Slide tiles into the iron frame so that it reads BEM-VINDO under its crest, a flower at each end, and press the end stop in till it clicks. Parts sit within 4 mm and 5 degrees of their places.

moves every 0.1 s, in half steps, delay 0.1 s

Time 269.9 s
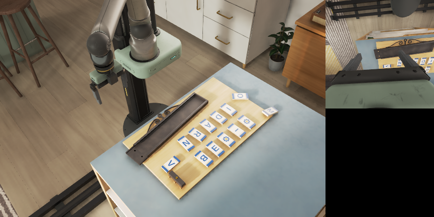C549 R435707452500600500575500566110e457632538

hold
B500505500
B500518500
B500532500
B500537500
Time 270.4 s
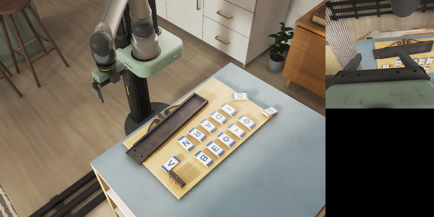C549 R439707455500600500575500566110e459633540

B501531500
B501516500
hold
hold
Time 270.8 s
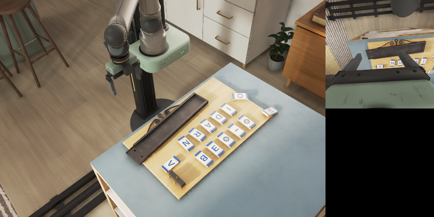C549 R448707462500600500575500566110e469632548

hold
hold
hold
hold
R522512495
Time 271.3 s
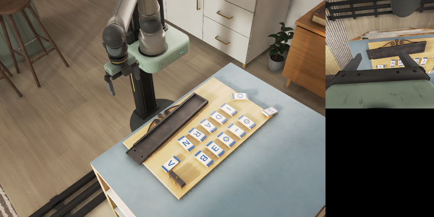C549 R447707461500600500575500566110e468632548

R545524490500500500460
R567536484500500500460
R578542481500500500460
R586546480500500500482
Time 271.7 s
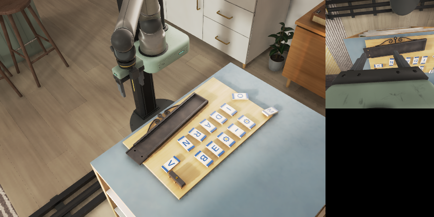C549 R456712459500600500575500566070e471633546

R591546479
R591546479
R589548479
R589548479
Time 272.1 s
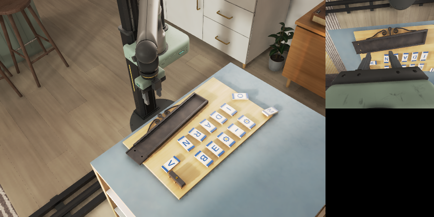C549 R475722455500600500575500566052e478637541

R589546479
R589546479
R589548479
R591548479500502500500
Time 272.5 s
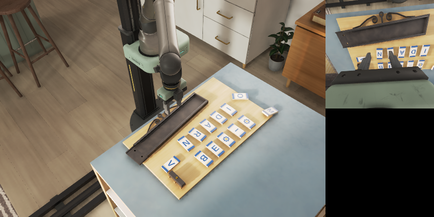C549 R494732450500600500575500566052e486643534

R589548479
R589548479
R589546479
R591546479
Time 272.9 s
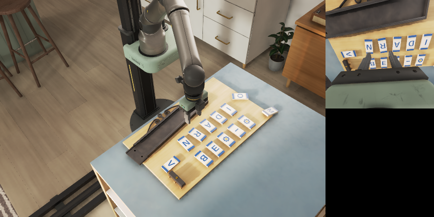C549 R514743445499600500576500566052e495652527

R589548479
R587550478
R584550480
R571546483
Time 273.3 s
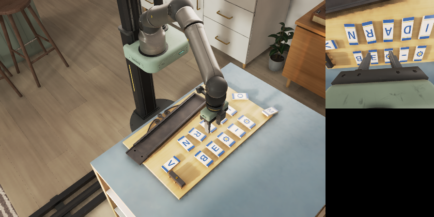C549 R534753440499600501576500566052e505665520

R550540489
R528534494
R513526497
R502512498
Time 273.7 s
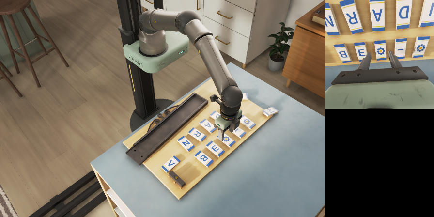C549 R545763437499600500575500566052e511676516

R500504500
hold
hold
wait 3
R500518502
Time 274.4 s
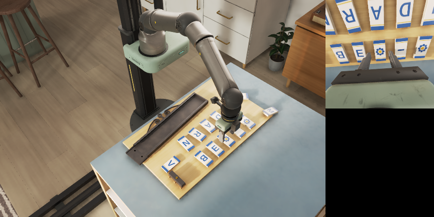C549 R546764437500600500575500566052e512677516

R499534504
R502532502
R500516500
R500506500
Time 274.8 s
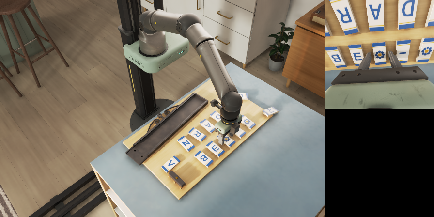C549 R546769438500600500575500566052e512679515

hold
hold
R500500500500500500473
hold
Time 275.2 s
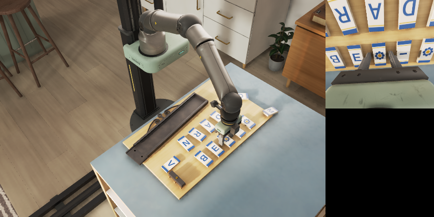C549 R546770438500600500575500566052e512679515

hold
hold
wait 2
R496476499
R486454497
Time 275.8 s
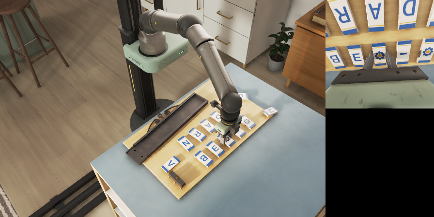C549 R546770438500600500575500566035e512679515

R455448492500498500500
R423460489
R405474485500498500500
R399490484500498500500
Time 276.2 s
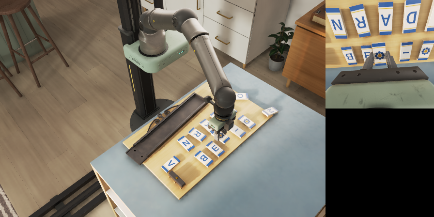C549 R536761436500600500575500566035e507672516

R396498481500498500500e459480493
R393498482500496500500
R397498483
R395500483500498502500
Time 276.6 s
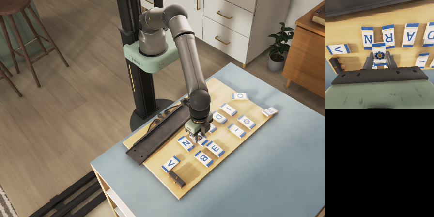C549 R514759433500600500573500568035e497667515

R395500483500496502500
R395500483
R395500483500498500500
R395500483500498500500
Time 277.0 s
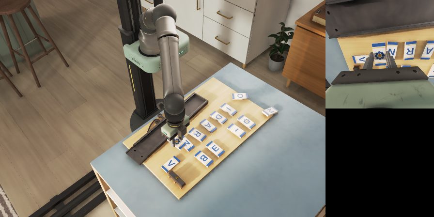C549 R490759429500600500572500570035e486665512

R395498483500498500500
R397500483500496500500
R400508482
R405514483
